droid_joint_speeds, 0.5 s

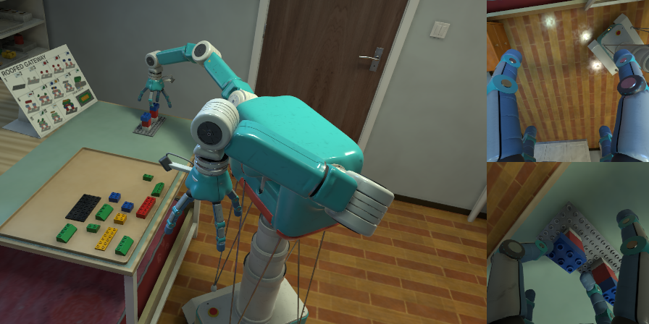R joints 28 107 -75 53 138 -66 -107, 204 -822 858, 0 -1 -100, 61 79 0, 49, tips 0 -32 122, 76 0 122, 0 31 122, -75 0 122. L joints 122 72 -86 84 -60 108 -49, 451 314 1180, 0 1 -100, 1 -100 -1, 126, tips 0 73 123, 73 0 123, 0 -73 123, -73 0 123. Torso joints 377. Base. Camera 709 817 1702, -45 -70 -55, -88 46 14

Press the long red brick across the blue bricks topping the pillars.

[0.22, 0.44, 0.11, 1.19, -0.44, 0.25, 1.46, 0.42, 0.000, -0.013, 0.001, 0.030, 0.000, -0.020, 0.000, 0.011, 0.001, -0.031, 0.000, -0.020, 0.00, 0.00, 0.00, 0.01, 0.00, 0.00, 0.00, 0.00, 0.000, 0.000, 0.000, 0.000, 0.000, 0.000, 0.000, 0.000, 0.000, 0.000, 0.000, 0.000, 0.002, 0.000, 0.000, 0.000]
